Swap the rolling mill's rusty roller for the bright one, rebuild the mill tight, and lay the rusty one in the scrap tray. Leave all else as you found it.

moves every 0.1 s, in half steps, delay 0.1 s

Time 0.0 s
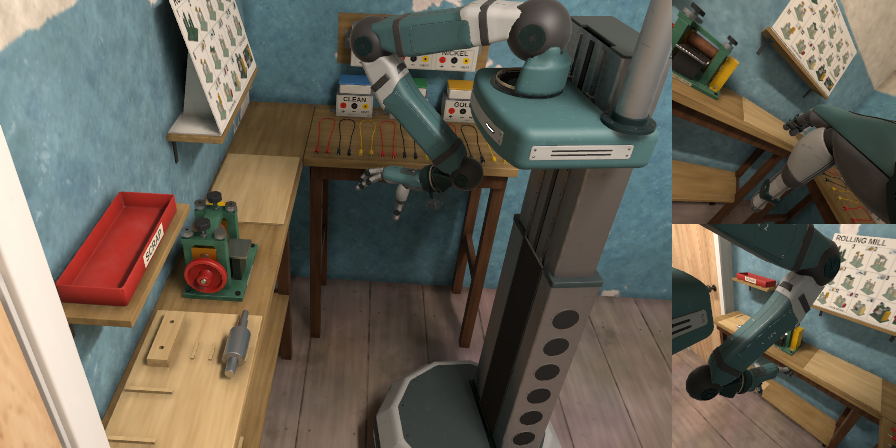C535 R531692552457588519424453545096t515488623i523605624m506606625e522596562

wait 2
Ri501500500
Ri502500500m501500500
Rm502500500
Rm502500500
hold
Ri501500500
hold
Rt500501500i501499500m500499500
R497494495496498493500t500511501i500485501m500488500
R495486487491494480500t500512501i500485501
R492484467490486478500t500515501i500487500m500488500
R489486441494476483500t500513500i500496500m500488500
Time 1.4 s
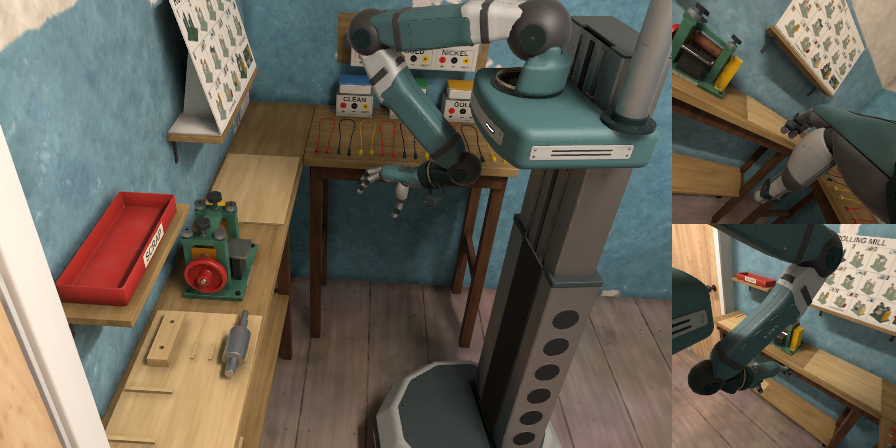C535 R531690551463591515420460544084t515497624i524593626m506597625e520589561

R488488425495468489500t500505500i500495500m500490500
R489490420498466490500t500505500i500495500m500495500
R489492420498466492500t500505500i500497500
R487492421498466492500t501517499i499494500m500494499
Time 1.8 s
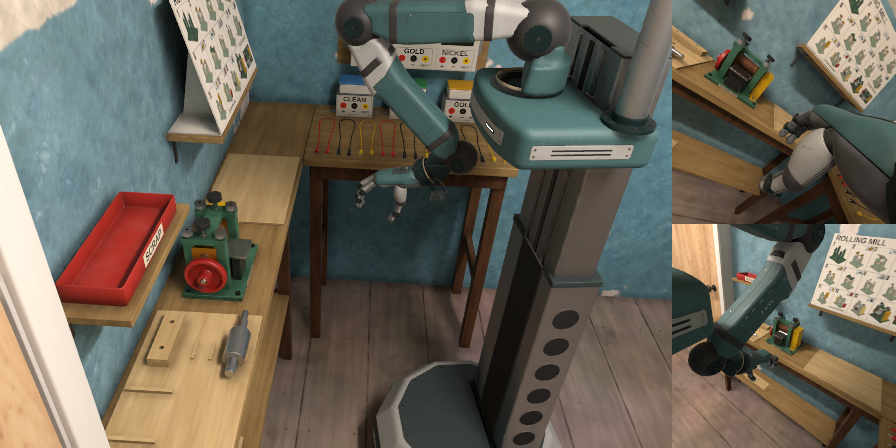C535 R529688536470595505408470527064t515507624i524586625m506586625e513581544

R488490418498466490500t500505500i500496500m500496500
R490490418500466490500t500497500i500499500m500499500
R490488418500466492500i500502500
R491486416500466492500
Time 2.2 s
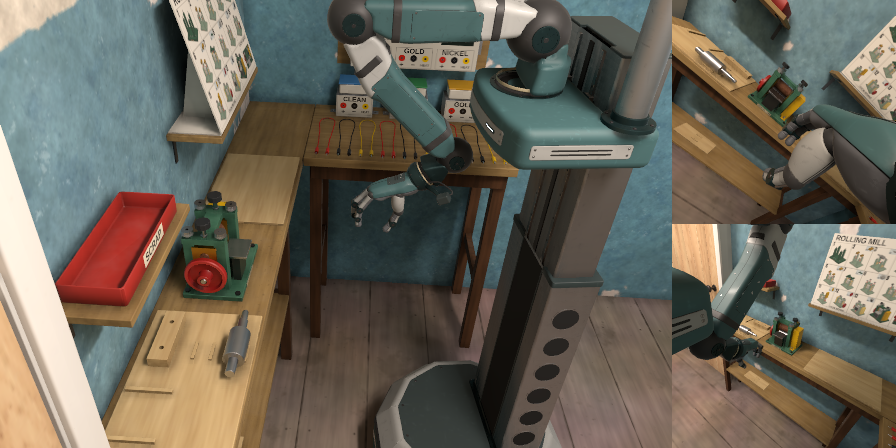C535 R526686518477597497403477502052t515515624i524582625m506582625e511573522

R493486415502466491500
R494486417502468493500
R498486424500472494500
R500486432500476494500
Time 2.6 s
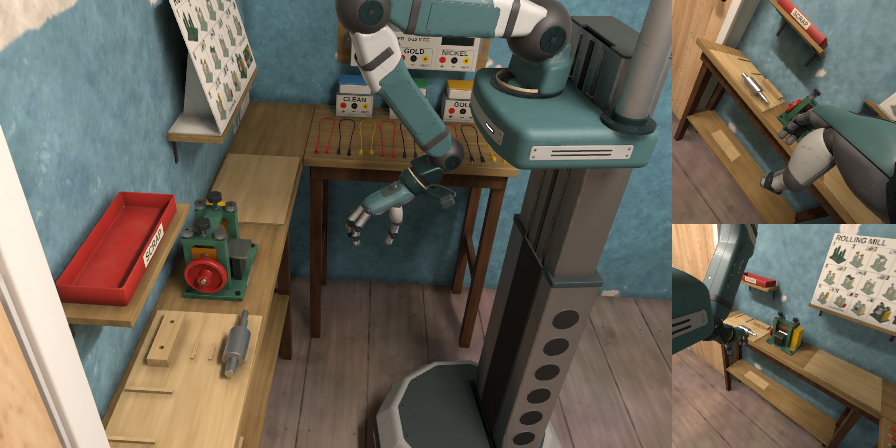C535 R524683500484598494404483477059t515510624i523584625m506584625e515561502

R503480429501474496500
R508474418503472495500
R514468408503470495500
R518462405503468495500
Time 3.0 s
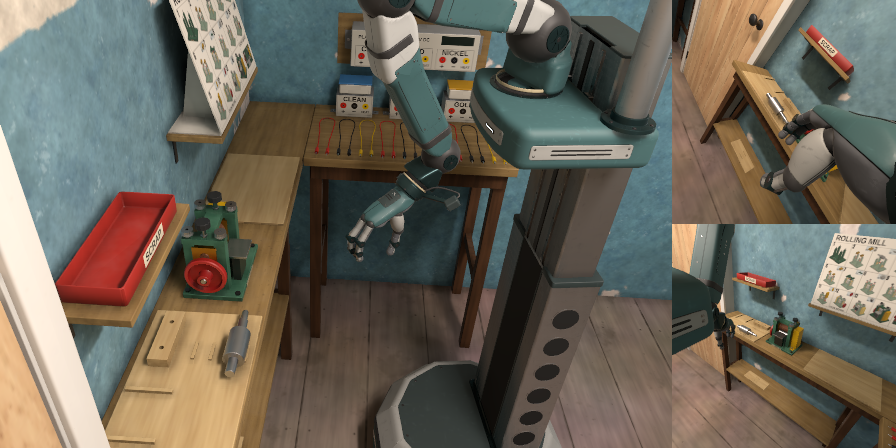C535 R525679484489599493410487458059t515510624i523584625m506584625e523550487

R523458408501470498500
R527456409501470498500
R528458415501474498500
R527460425500478498500
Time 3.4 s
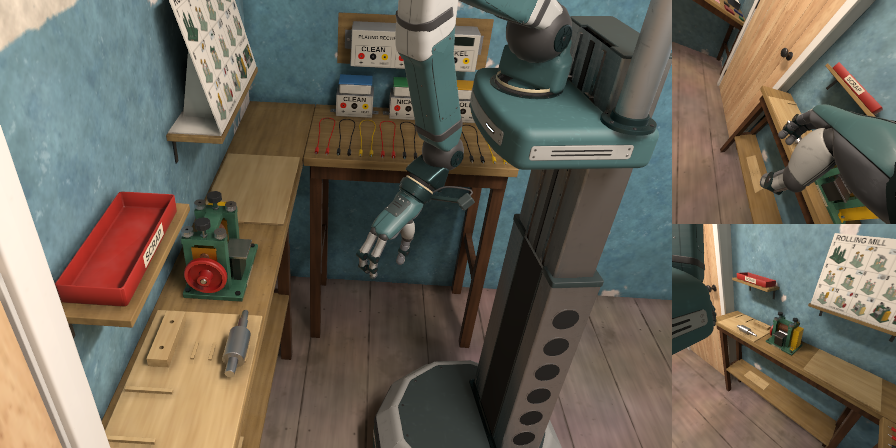C535 R529670464493600493422490438059t515510624i523584625m506584625e538534476

R521470445500484500500
R514482466500490500500
R508490482500494500500
hold
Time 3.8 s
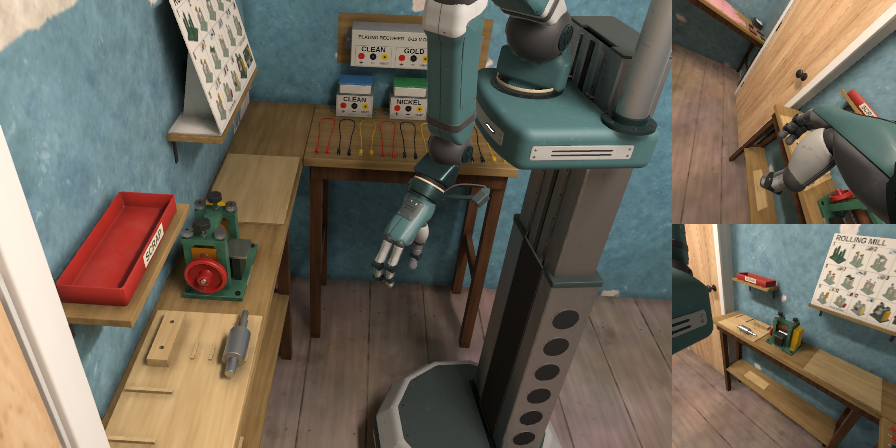C535 R534664452494600493431491428059t515510624i523584625m506584625e549526473

hold
hold
B500500501
B503500506
B507500516
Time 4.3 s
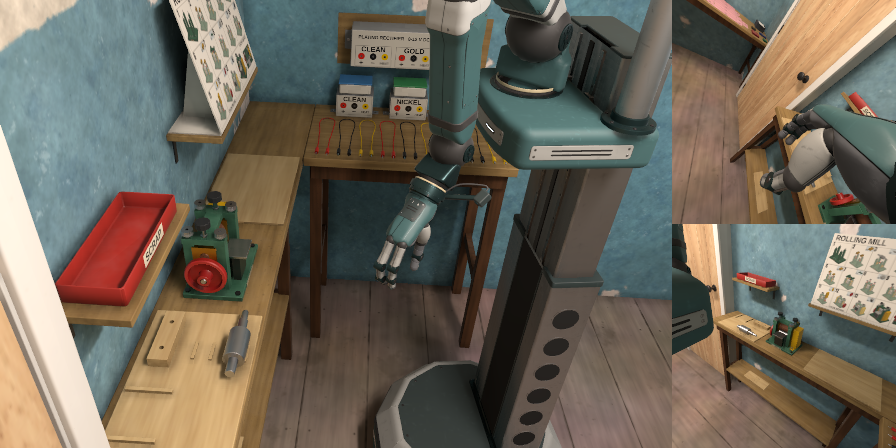C535 R534663451495600493432491428059t515510624i523584625m506584625e550525473

B512500527
R500500498 B517501537
B522501547
B525501555
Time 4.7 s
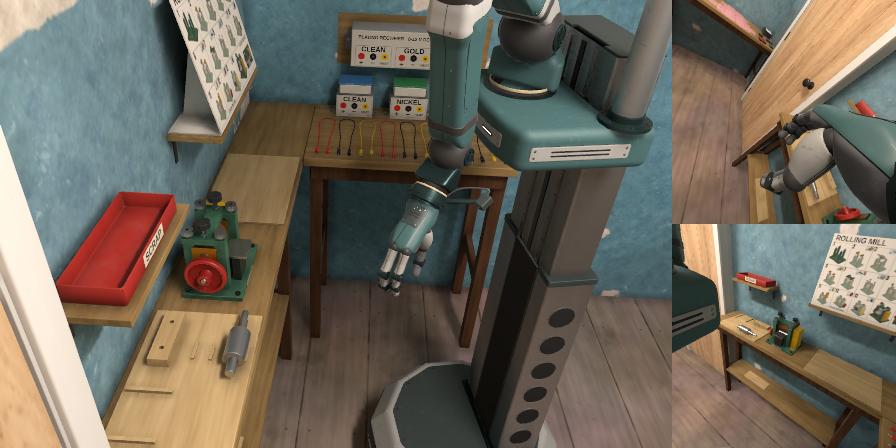C535 R535663445495600492437491423059t515510624i523584625m506584625e549525468

B529502562
B531502568
B533502571
B535502575
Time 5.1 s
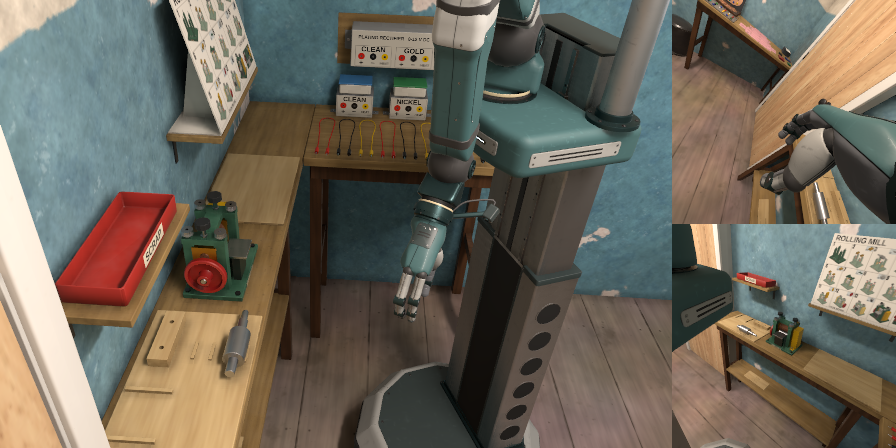C535 R539663430497600492453491412059t515510624i523584625m506584625e548525455

R502500500 B536503578
B536503578
R502500500500500500500 B535503576
B533502572
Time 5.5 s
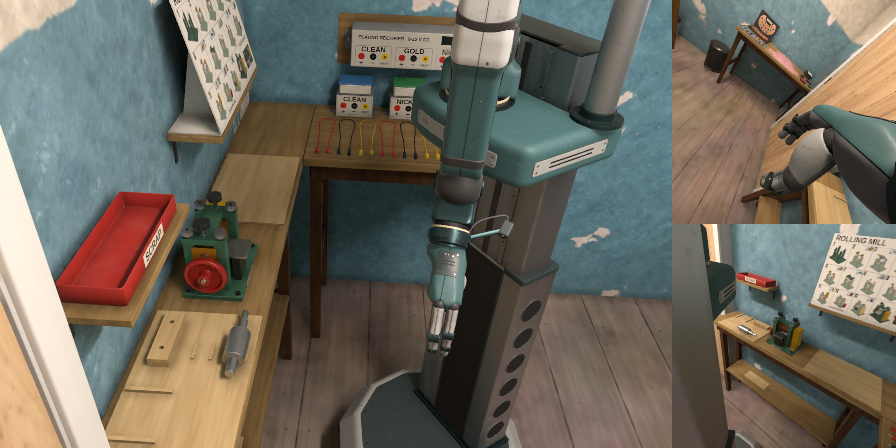C535 R549663412499600491475491404059t515510624i523584625m506584625e551525439

B532502569
B530502564
B527502558
R500500500 B523502550
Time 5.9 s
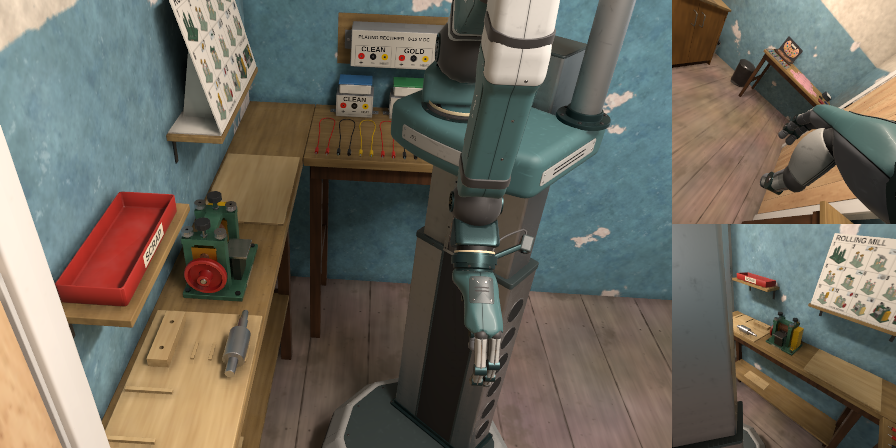C535 R560663399501600491496491400059t515510624i523584625m506584625e557525426

B519501540
B514501530
B509501521
B505501511
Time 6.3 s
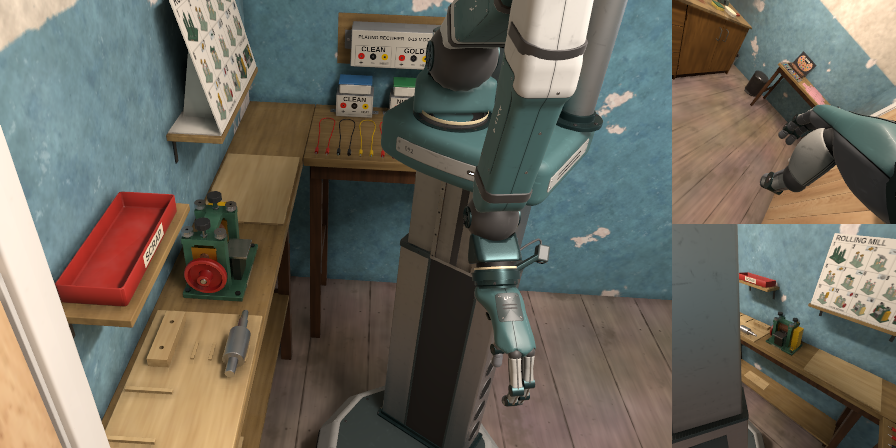C535 R568663392502600491509491401059t515510624i523584625m506584625e561525418

R499498502 B501501502
B499501495
R498500500 B499501489
B500501483
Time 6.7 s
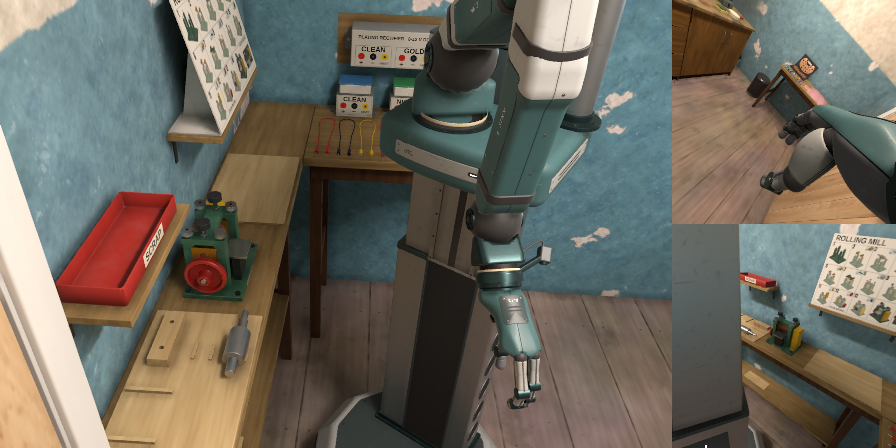C535 R568663391502600491510491401059t515510624i523584625m506584625e561525417

B499501477
B499501471
B499501466
B499501461
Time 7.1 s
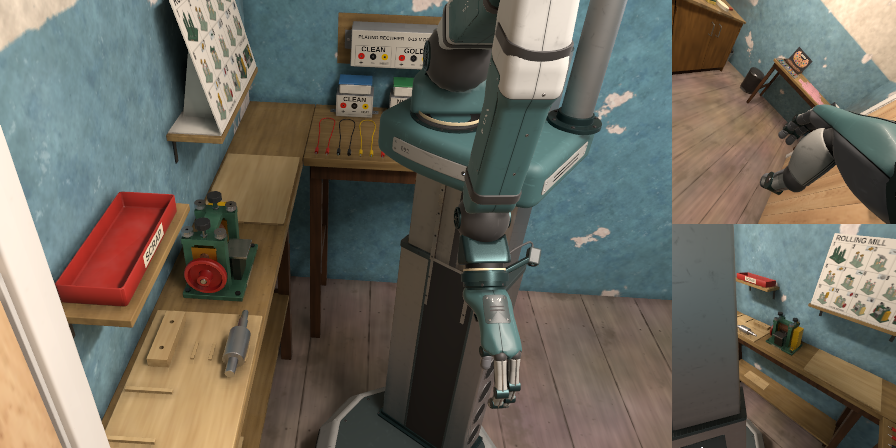C535 R561663391501600491504491400059t515510624i523584625m506584625e556525418

B498501456
B498501451
R498500500 B498501446
R498500500500502500500 B498501442
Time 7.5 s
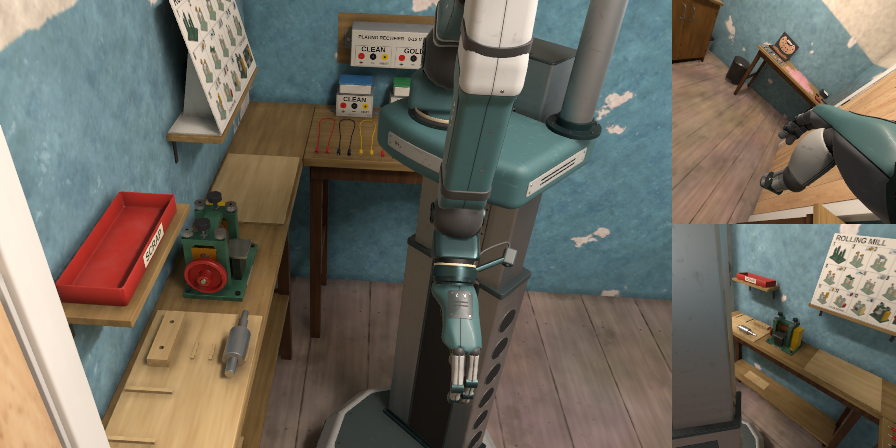C535 R548663393500600491490491401059t515510624i523584625m506584625e546525420

B498501438
R498500500500500500500 B498501434
B498501431
B498501427
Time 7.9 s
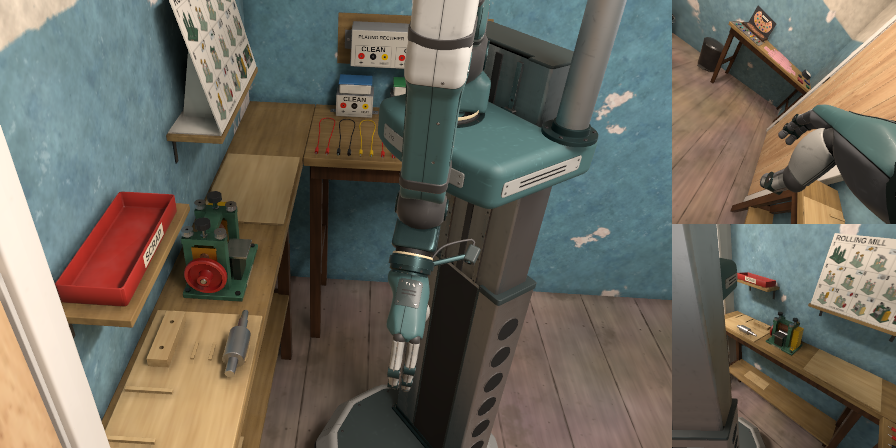C535 R528663399498600491471491405059t515510624i523584625m506584625e532525425

B497501425
B497501422
B498501421
B498501419
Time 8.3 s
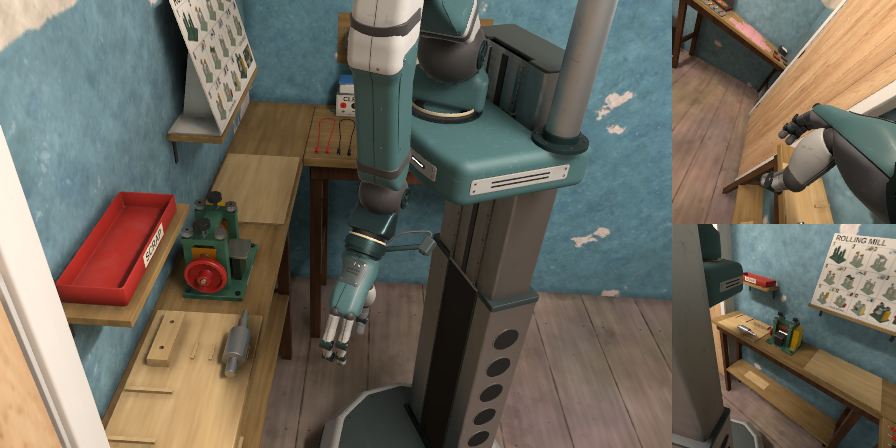C535 R508663410496600492450491414059t515510624i523584625m506584625e518525435

B498501417
B498501417
B497501416
B497501416
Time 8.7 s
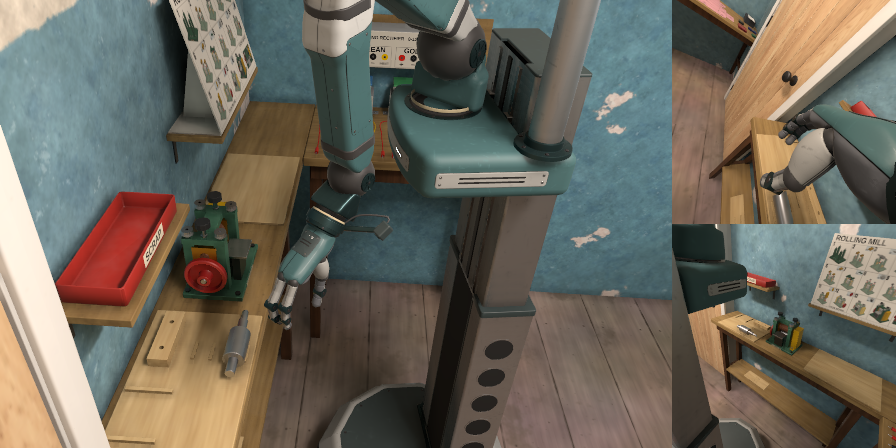C535 R488663428495600493430491430059t515510624i523584625m506584625e504525450

B498502417
B498502418
B498502418
B498502421
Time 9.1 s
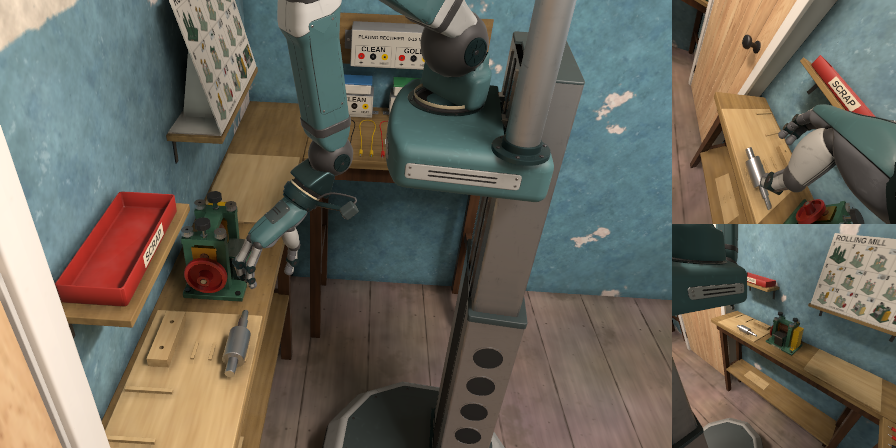C535 R474663451493600495414491450059t515510624i523584625m506584625e495525468

B498502423
B498502424
B498502427
B498502429
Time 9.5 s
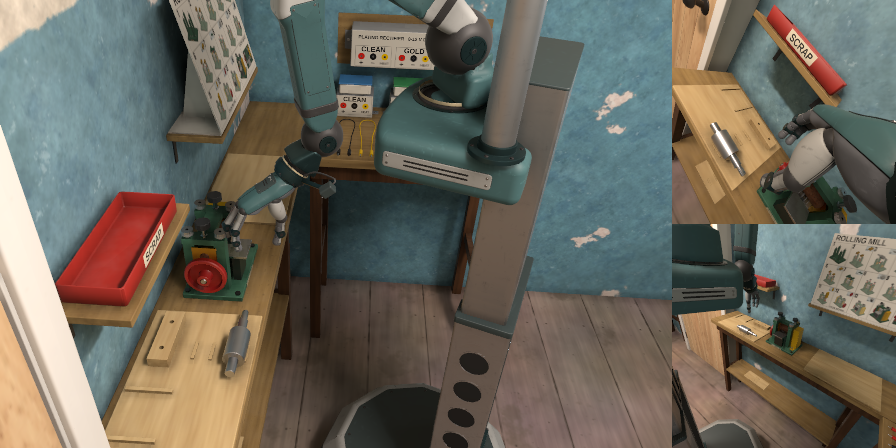C535 R467663474492600497404491472059t515510624i523584625m506584625e491525485

B498502434
B499502437
B499502441
R500500500 B499502444
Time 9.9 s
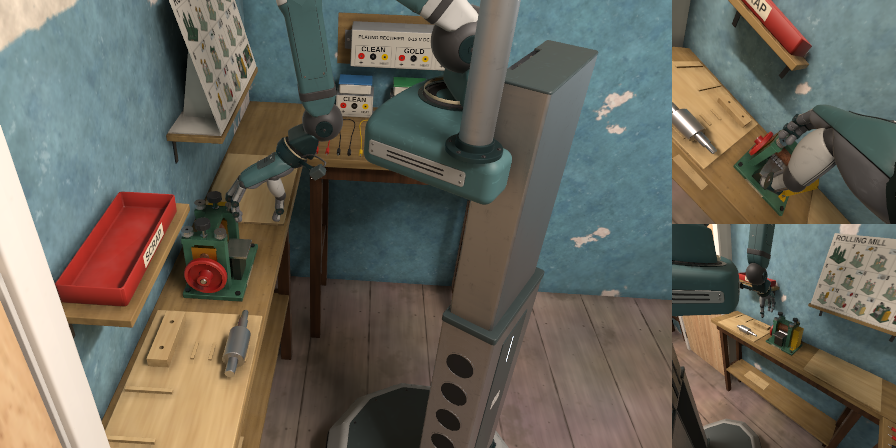C535 R465663495491600498401491492059t515510624i523584625m506584625e491525501

B498502449
B498502455
B499502461
B500502466
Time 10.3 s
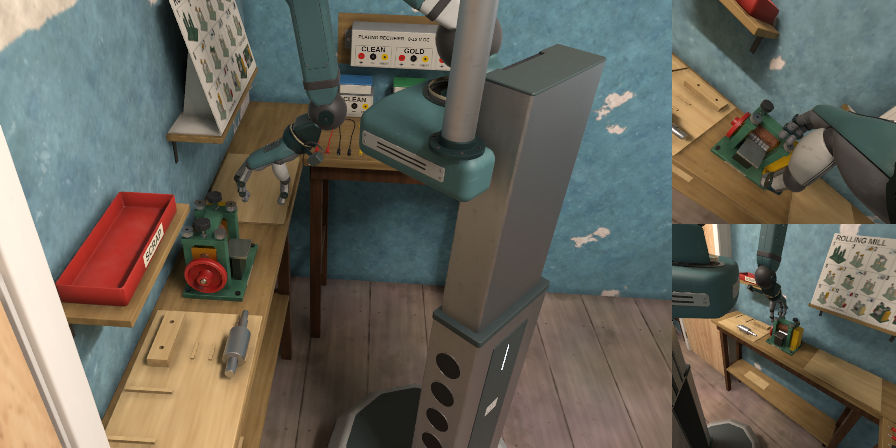C535 R466663511491600500401491508059t515510624i523584625m506584625e493525513

B499502469
R500498500 B499502474
B500502482
R501500498 B500502488
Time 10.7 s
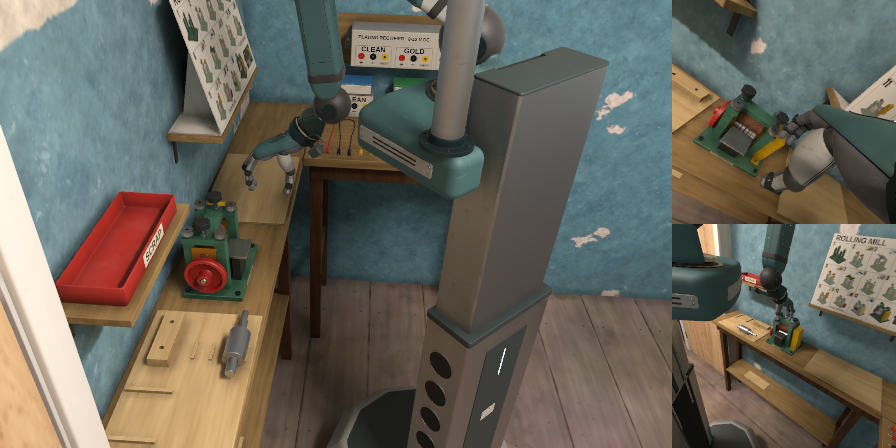C535 R468663521491600500402491518059t515510624i523584625m506584625e496525520

B500502492
hold
hold
R475500490492506502500t500506500i500495500m500495500 B500500500
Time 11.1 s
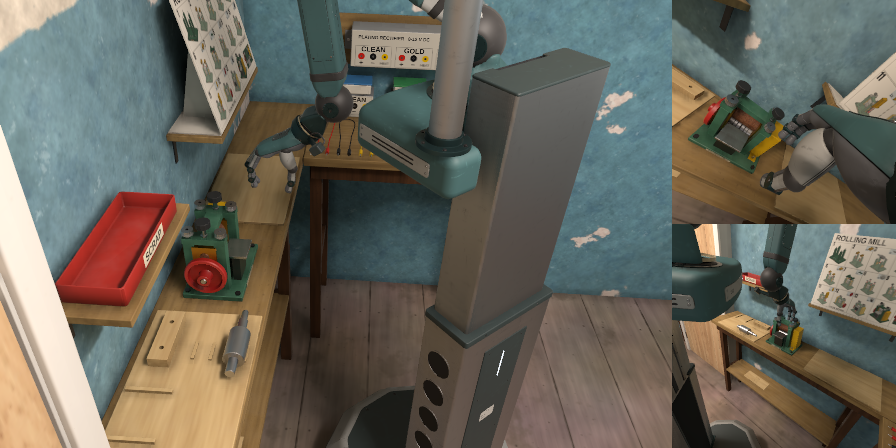C535 R469663523491600501402491520059t515510624i523584625m506584625e496525522

R448500480482512502500
R435500471478514501500i500495500m500495500
R435500463478514503500t500504500i500495500m500495500
R443500461480512503500t500504500
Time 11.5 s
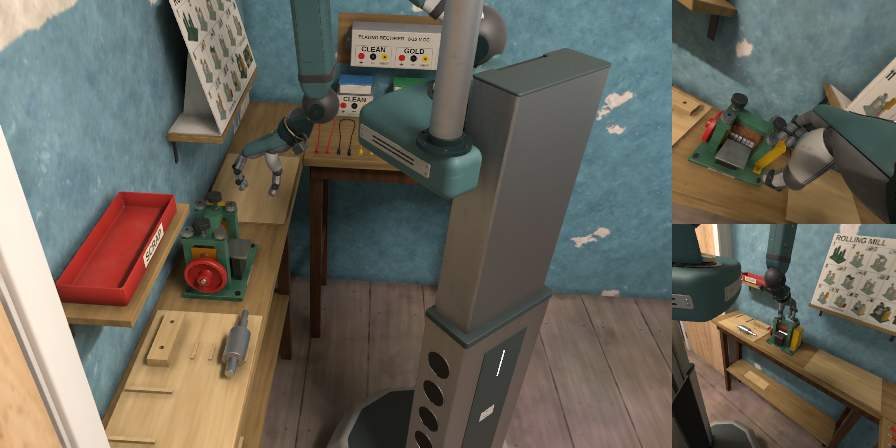C535 R460663519490599491404493528049t515515624i523579625m506579625e496525519

R453500460484508502500t500511499i500495500m500495499
R449500453482508502500t500502500i500498500m500499500
R439502443480510503500t501512498i500493499m500493499
R436504442480510503500t500497500i500501500m500501500
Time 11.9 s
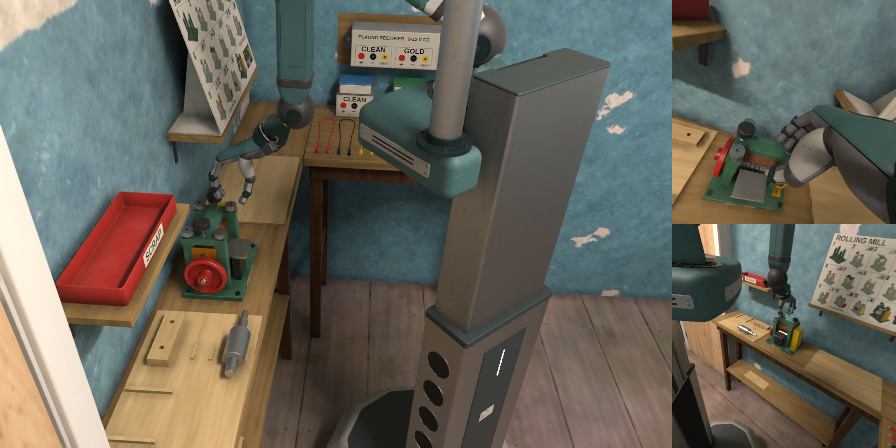C535 R448663509487597477407496536037t515522624i523574625m506574625e494527513

R444508448482510502500
R467522467488506501500t499493501
R486534485494504501500
R495534497498502500500
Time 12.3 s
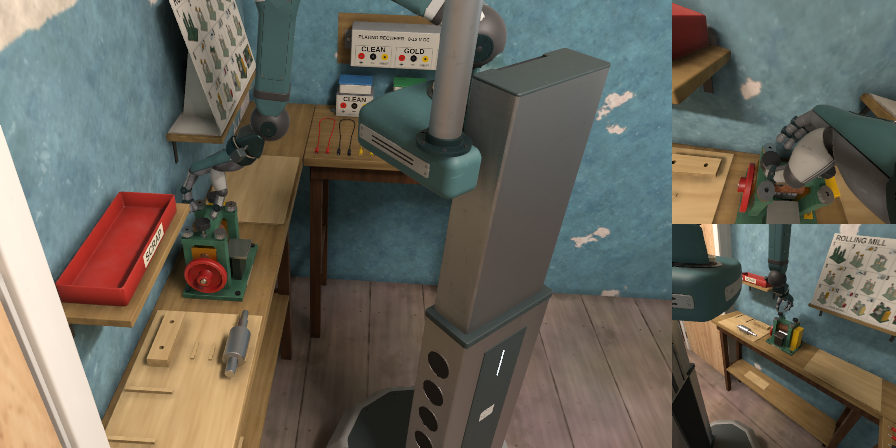C535 R436666498484593466409500542039t515520624i523575625m506575625e490532507

R500524500
R502512500
hold
hold
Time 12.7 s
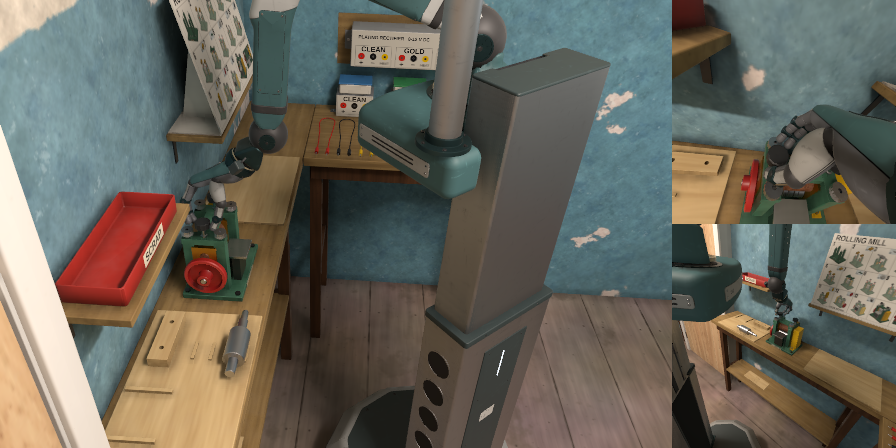C535 R435671498484592465410500543041t515519624i523575625m506575625e487537507

hold
Rt500506500i500495500m500496501
hold
Rt500506500i500495500m500496500
Rt500505500i500495500m500494500
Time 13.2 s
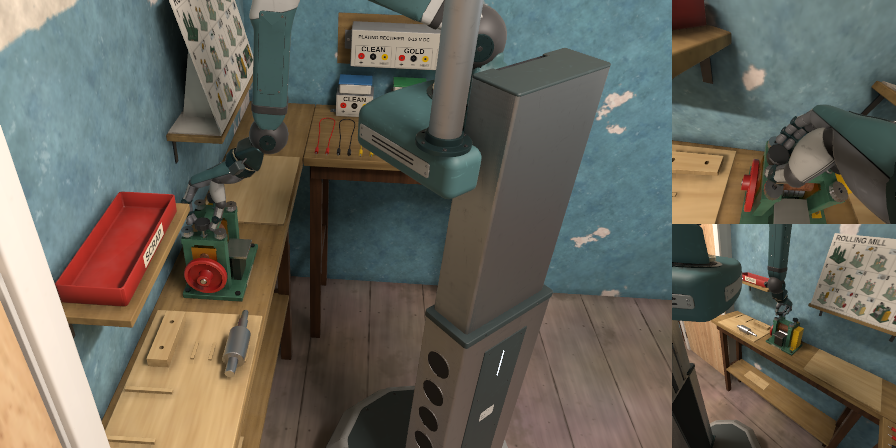C535 R435671498484592465410500543034t515523624i523571625m506573626e487537507

Rt500499500i500495500m500494500
Rt500499500i500495500
Ri500499500m500494500
Rm500494500
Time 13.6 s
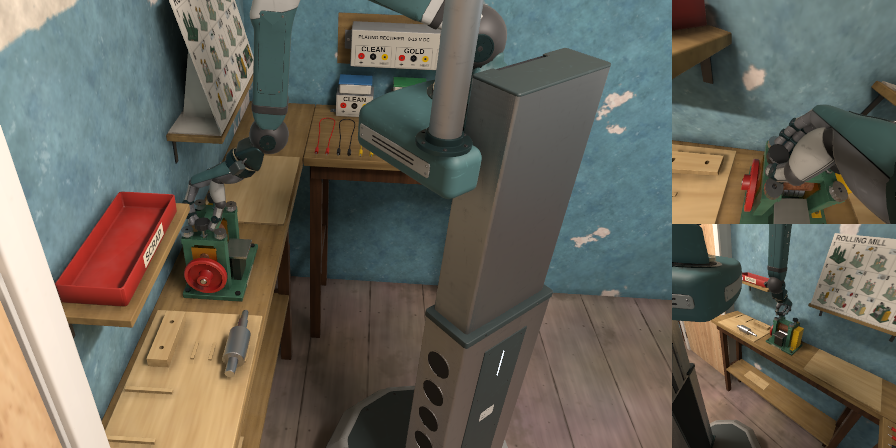C535 R435671498484592465410500543029t515523625i523567626m506567626e487537507

Rt500503499i500498499m500499499
Rt501516496i499492498m500494497
Rt502528491i499486496m500488494
Rt504535487i498482494m499483492
R500498500508492498500
R497498497519476493500
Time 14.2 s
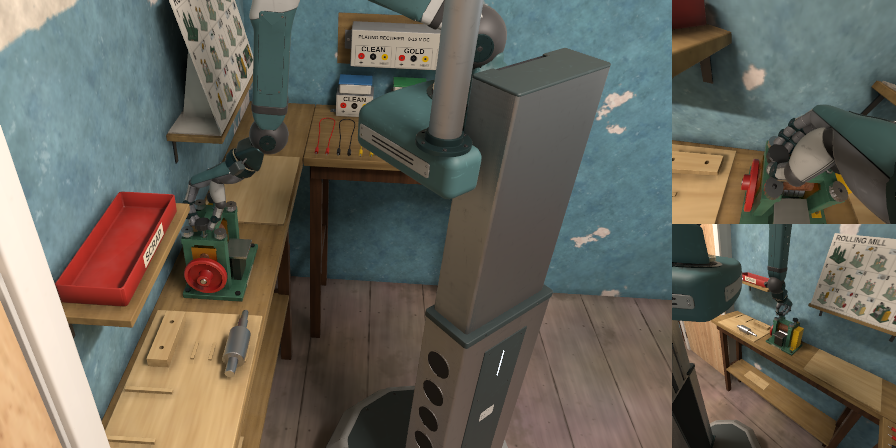C535 R435672498484593466409500542023t515526624i524564625m506564625e487538507

R495498495529466491500t503530489i497484495m500485494
R495496495531460492500t502529490i497485495m501486494
R497498495532458494500t500530489
R498498492530458497500t499534486i497483494m500486493
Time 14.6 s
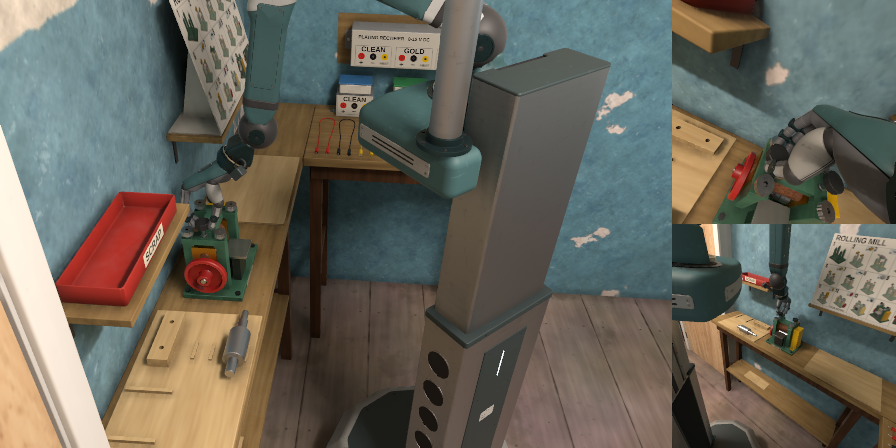C535 R435672498497599484401499517022t520526624i524564625m505562625e488535506

R500498492531458499500t496534486
R500498492531456501500t494533487
R502498491530456505500t492533487m501488494
R502500491531456507500
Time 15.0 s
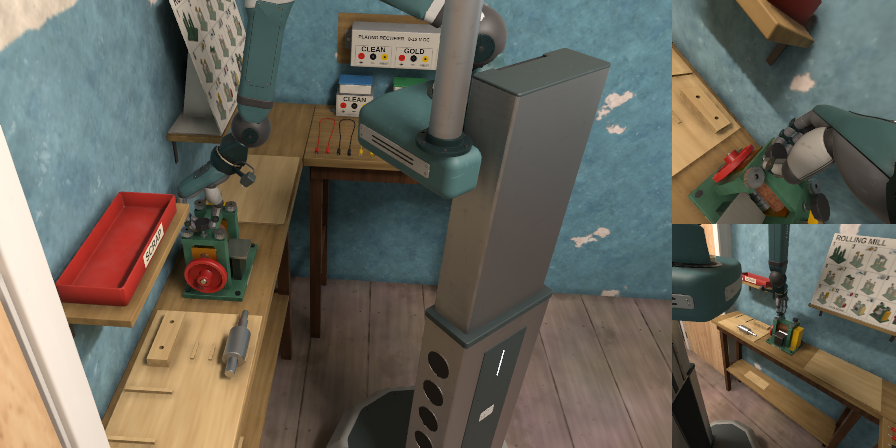C535 R435671497499600506401500485021t524527624i523565625m505561625e489534504

R504500491531456509500t490532487
R504502493530458511500
R505502495526464512500t493532487m500485492
R501502498521472511500
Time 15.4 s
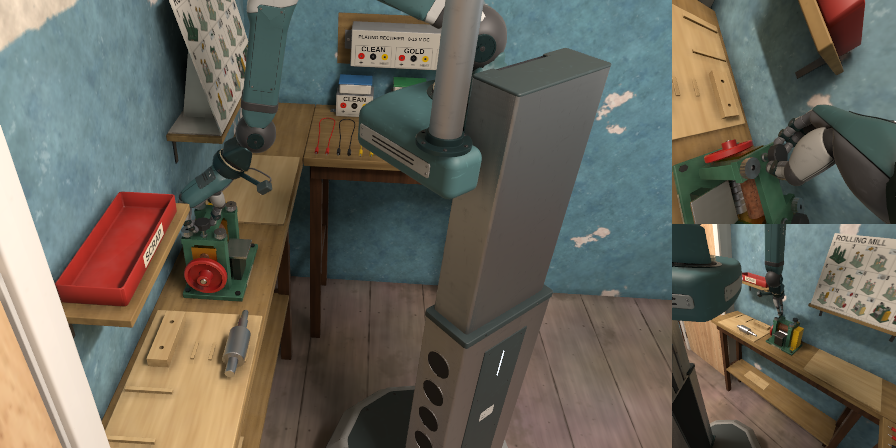C535 R436671496486596526411500455022t515527624i524564625m506565626e489535502

R500500502514482507500
Rt502533487i497485495m499483491
hold
hold
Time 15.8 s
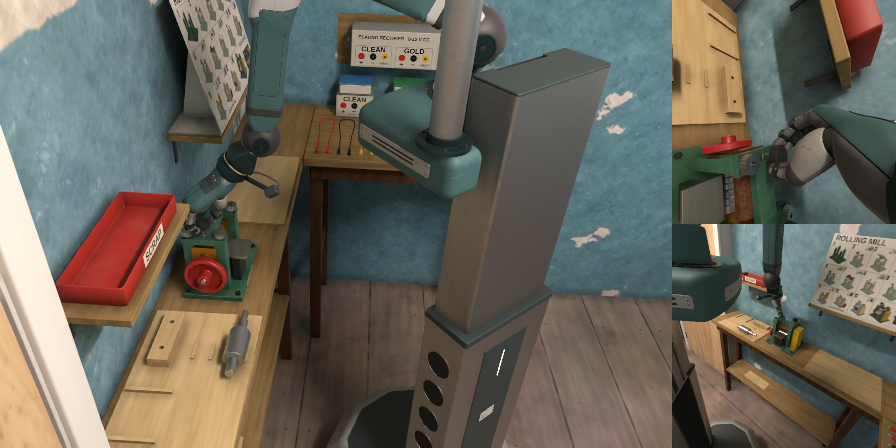C535 R436672496479593532416500445023t512526624i524563625m507565626e489536501

Rt501517495i499493498m499491496
Rt499500500i500499500m499500500
Rt500498500i500502500m500502500
Rt500497500i500504500m501504500
Rt501493499i500510500m501510499
Rt502494500i499511500m500508499
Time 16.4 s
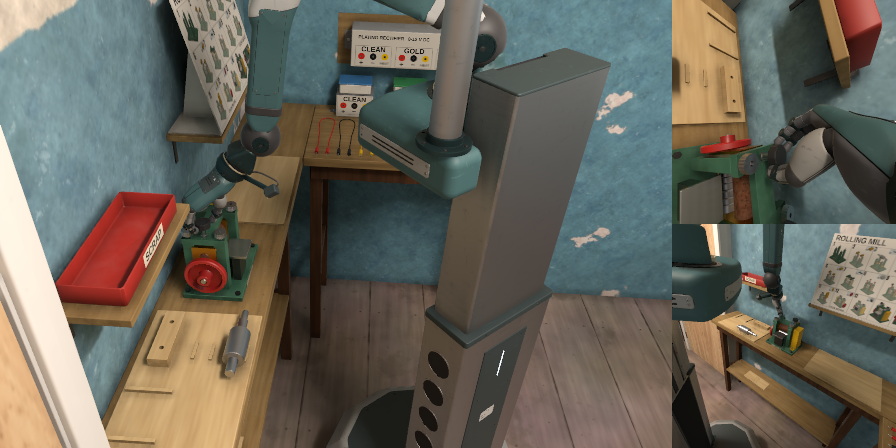C535 R435671496479592532416500445029t512523624i525566625m507568626e489535501

Rt502497500i499508500
Rt502501501i499502501m499501500
hold
Ri500498500
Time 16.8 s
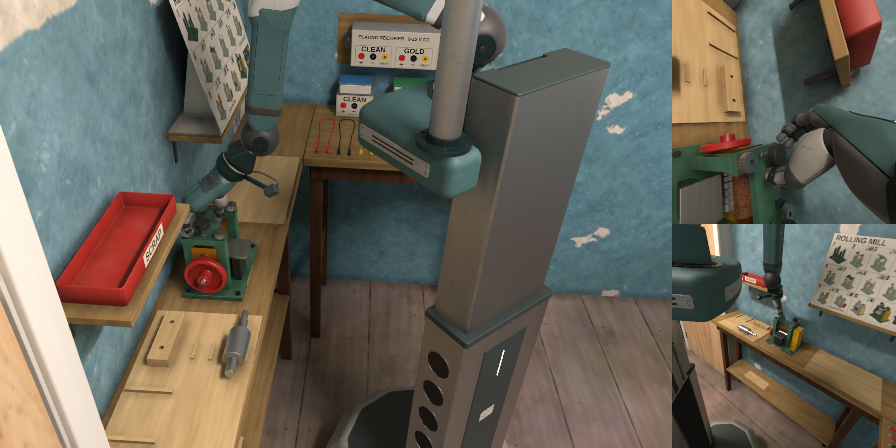C535 R435671497479592532416500445041t515519624i524575625m507575625e489535501

hold
hold
R499480504498504500500t500499500i500501500
R499462511494508501500
R497466519488518501500
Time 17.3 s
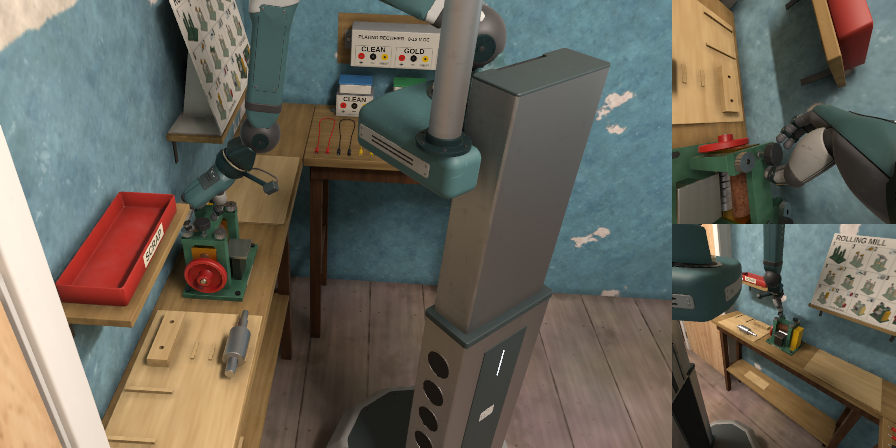C535 R435669497480593531415499447040t515519625i524574625m506574625e490534501

R497480528482526500500
R496490534482530500500
R495494536480530501500
R498496535480530501500
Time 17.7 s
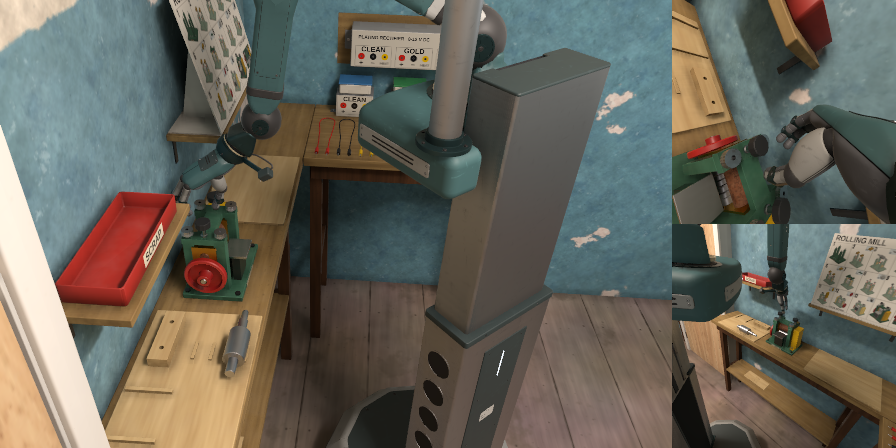C535 R435665503484596522407493465041t515519625i524574625m506574625e492530505

R503498536480530503500
R503502538482530502500
R505506538482530500500
R506506540480530503500
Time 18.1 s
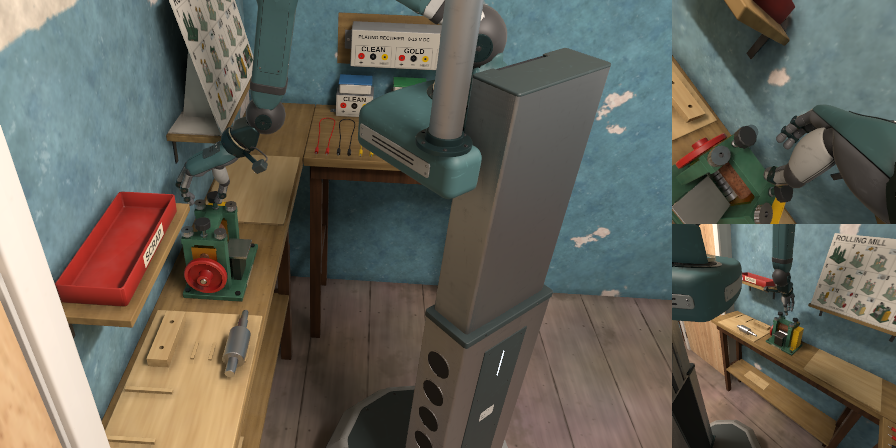C535 R435665510487599511401488489041t515519625i524574625m506574625e492530510

R508504539480530503500
R505504538482528502500
R505506538482528502500
R505510538481530505500
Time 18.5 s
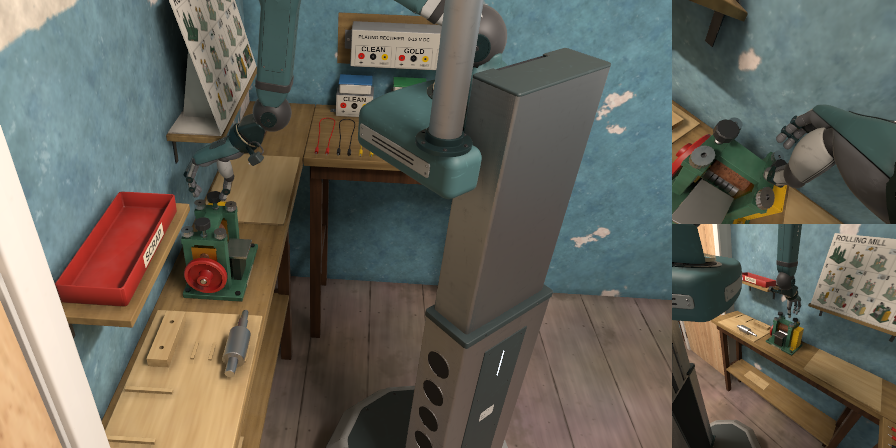C535 R436666518486599499402486513041t515519625i524574625m506574625e491531516

R505514536481528505500
R503520522484522504500
R502524510485518506500
R501518506483520508500
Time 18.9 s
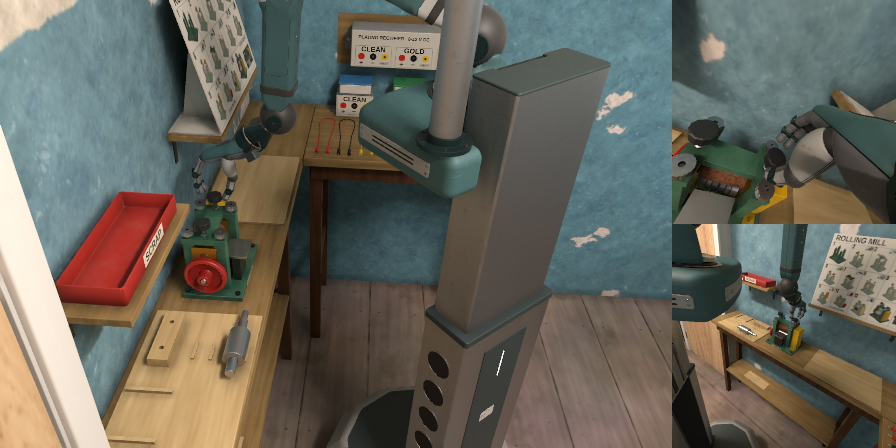C535 R437669523481598488407486534041t515519625i524574625m506574625e489535520

R503510505480522509500
R505504505478522512500
R505502503479522514500
R503502503482518511500
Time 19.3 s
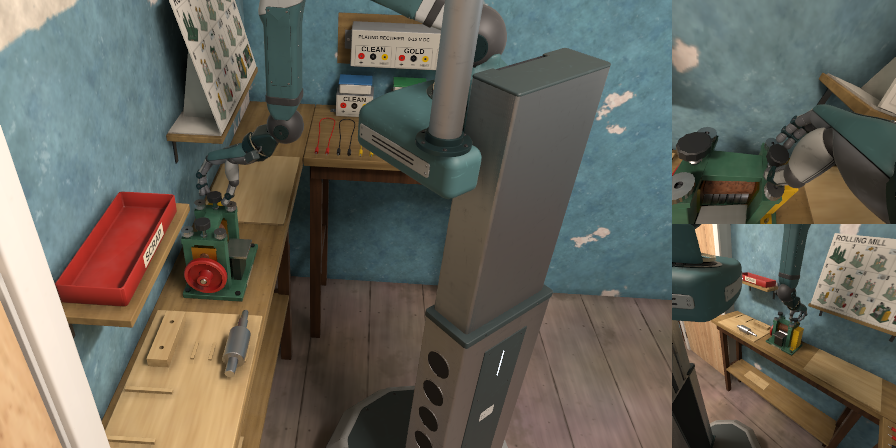C535 R437671523471593478415486551041t515519625i524574625m506574625e487540522

R502502501486514510500
R502500501491508506500
hold
hold
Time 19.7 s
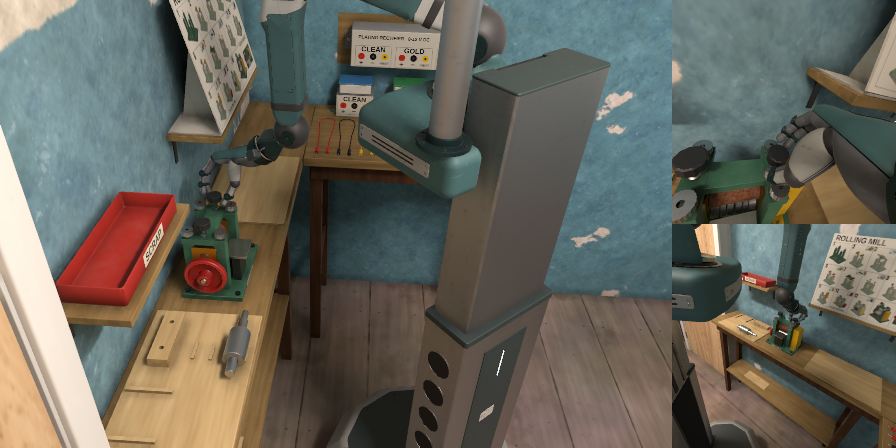C535 R437671523463589472421486560041t515519625i524574625m506574625e486542523

R500500500500500500500
Rt500506500i500495500m500495500
hold
Rt500506500m500495500
Rt500506500i500495500m500495500
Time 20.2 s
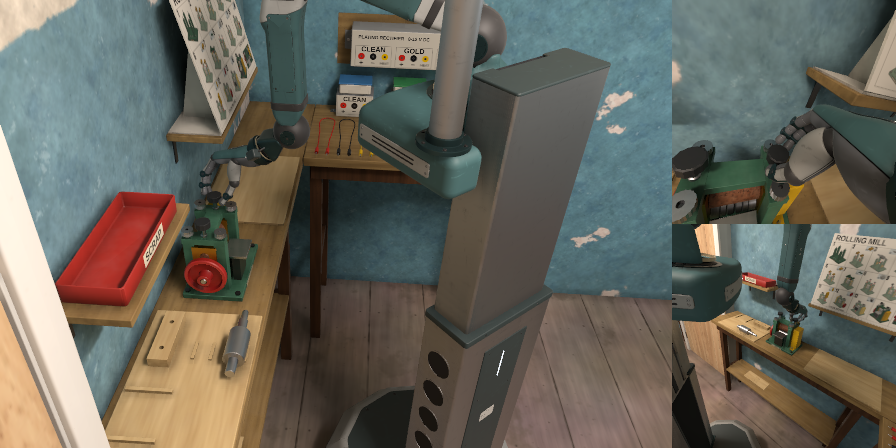C535 R437671523463589472421486560032t515523625i524570625m506570625e486542523

Rt500500499m500495500
Ri500496500m500495500
Rt500504499i500499500m500499500
Rt501518496i499495498m500495497
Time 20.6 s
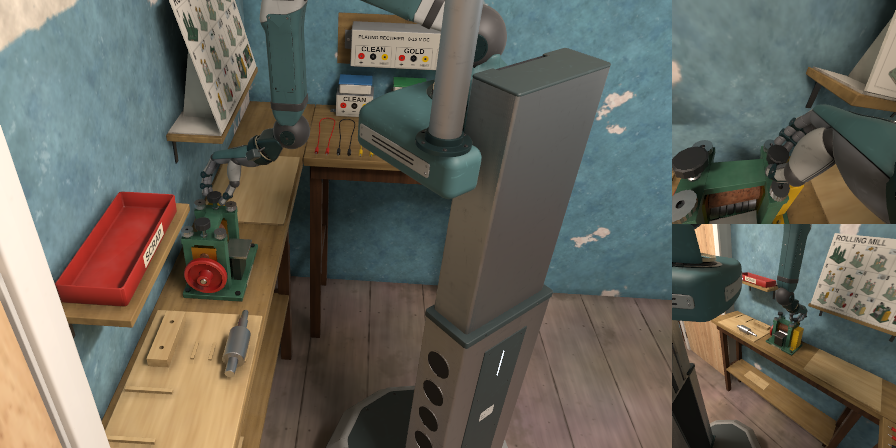C535 R437671524463589472421486560028t515523624i524567625m506566626e486542523

Rt503530491i498489497m499489495
Rt504537486i498484495m499485493
R498498500502498500500m499484493
R496498501515488492500
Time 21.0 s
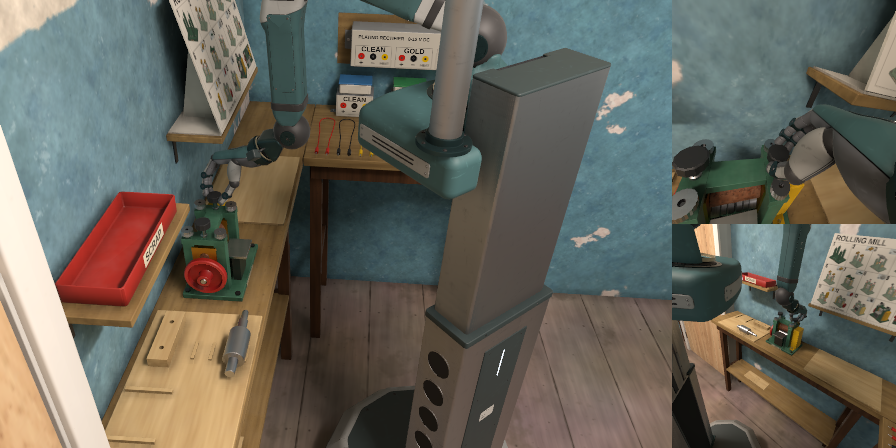C535 R438672523464589472421486559024t515527624i524566625m506566625e486542523

R496496499525474486500t503534486
R493496496533468484500
R493496496535464483500t501534486i498483494
R495496495536462487500
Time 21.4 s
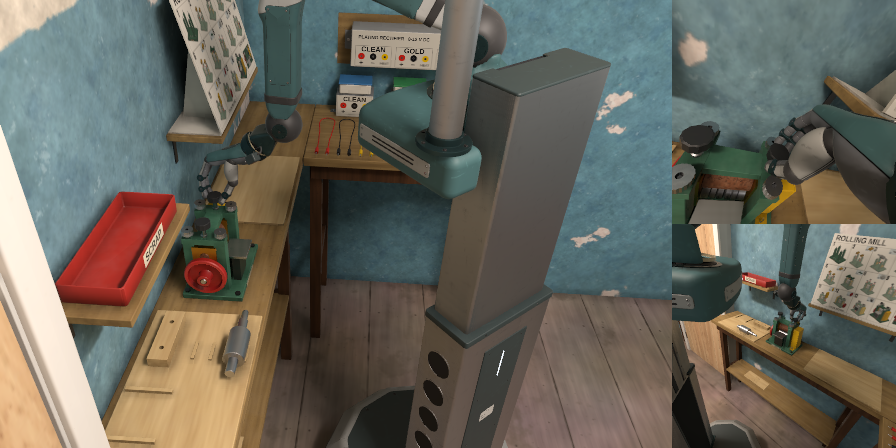C535 R437672523478596484410486540023t519527624i524566625m505564625e488539522

R495496495535462491500
R496496493535462493500t497533487m501487494
R496498493536460497500
R498498492537460501500t493532487
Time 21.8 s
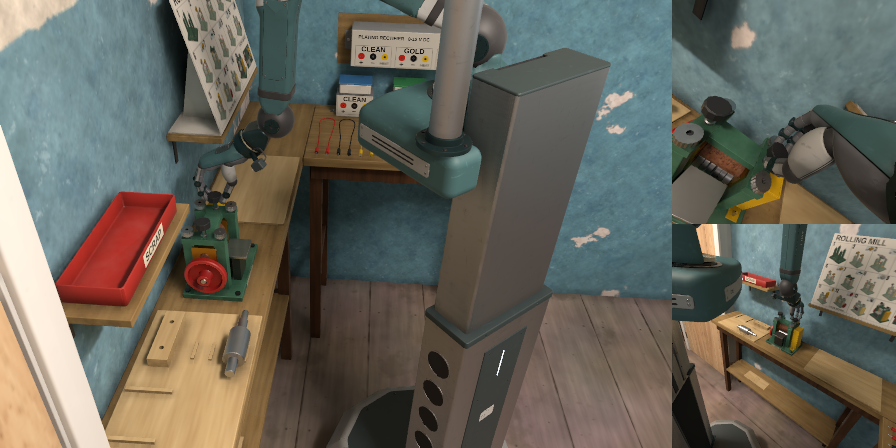C535 R437672523486599505401486509021t523529624i525566625m505563625e488537520

R500500492538460503500
R500500492538462505500t490532487
R500502492535464508500
R500502492531470509500t490531487m500485492
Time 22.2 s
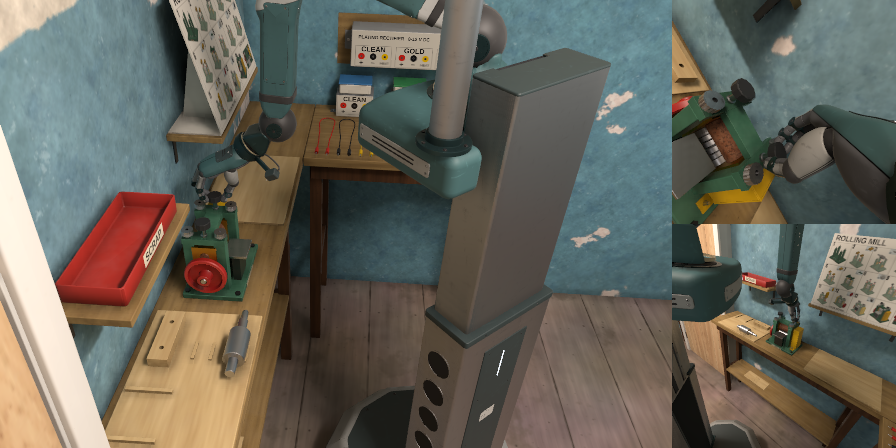C535 R437671523480594527404486477022t520529624i525566625m506565626e488537518

R499500496522480507500
R498500500512490505500t500532487i496487496m499482491
hold
hold
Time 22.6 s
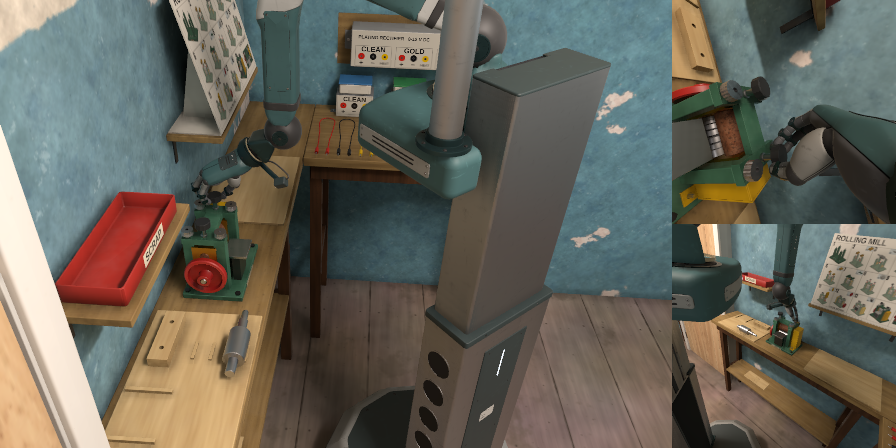C535 R438672522472589536408486464022t511528624i525564624m506567626e487539516

hold
Rt503525492i498490498m500486494
Rt501509498i500497499m500495498
Rt500499500i500501500m500501500
Rt500497500i500503500m500503500
Rt500496499i500505500m500505500
Rt502493500i500510501m500507500
